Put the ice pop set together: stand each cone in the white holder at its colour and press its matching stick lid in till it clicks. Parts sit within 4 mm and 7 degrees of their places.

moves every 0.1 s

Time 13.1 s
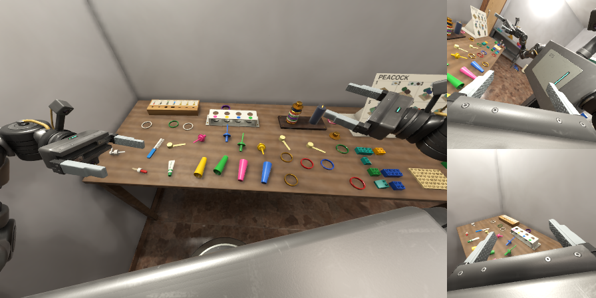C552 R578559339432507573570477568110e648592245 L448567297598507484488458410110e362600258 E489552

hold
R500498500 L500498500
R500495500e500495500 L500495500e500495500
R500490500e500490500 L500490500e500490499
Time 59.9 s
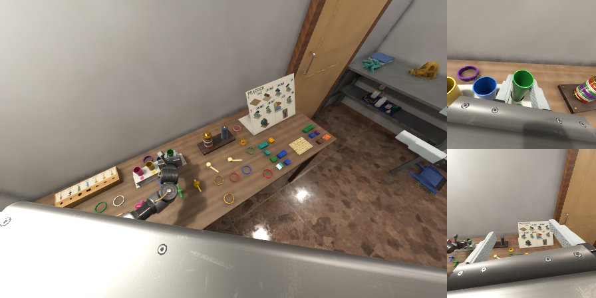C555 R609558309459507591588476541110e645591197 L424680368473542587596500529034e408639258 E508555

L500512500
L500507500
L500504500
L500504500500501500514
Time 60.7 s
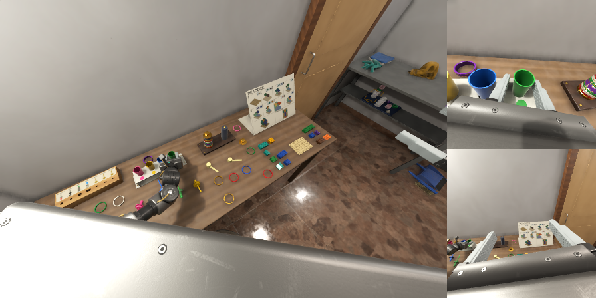C555 R609558309459507591588476541110e645591197 L424684368473542587596500529048e409640258 E508555

hold
L502496494
L505492487500501500500
L510490476498508497500
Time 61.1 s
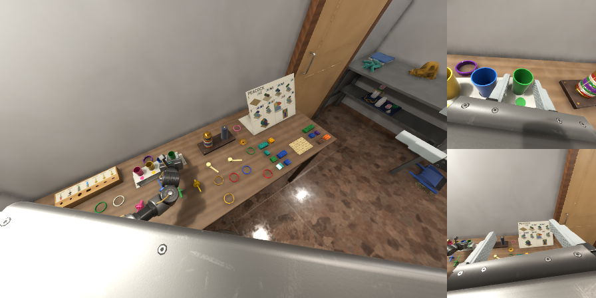C555 R609558309459507591588477541110e645591197 L425683366474542587596500529048e408640255 E508555

L514488467495517495492
L516489462492526493500
L517491459489532493500
L514494457486535495500
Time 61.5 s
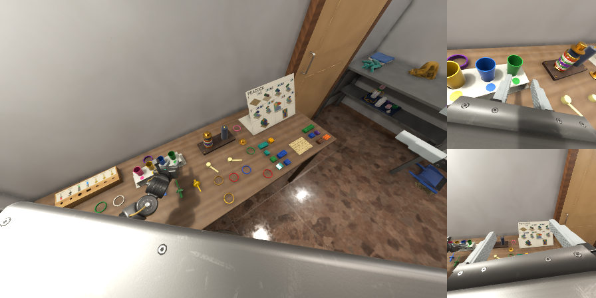C555 R609558309459507591588477541110e645591197 L431679354500550587600495503040e384629247 E508555

L511495454483535498500
L504497449479532502500
L496499445476527506500
L483501445474518510500
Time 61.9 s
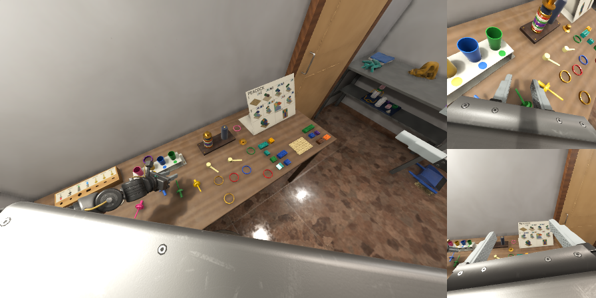C555 R609558309459507591588476541110e645591197 L434677331537572558590489457040e360604254 E508555

L471503447472509514500
L461505454471499515500
L454506461470490516500
L450508470472483515500
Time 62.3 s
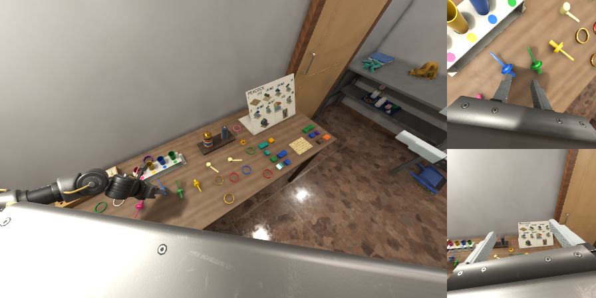C555 R609558309459507591588476541110e645591197 L423678314525592529590489458040e353591265 E508555

L448509477473478513500
L450511483476476511500
L453512489479476509500
L461513496483479506500
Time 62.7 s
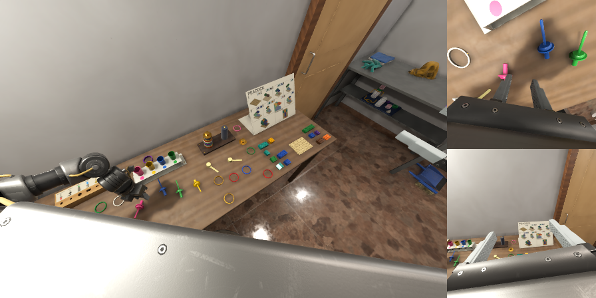C555 R609558309459507591588476541110e645591197 L400683304504600496600496494040e355590272 E508555

L470513502487483504500e506504513
L481511504492489503500e506503513
L490508505496494502500e504501510
L496504503
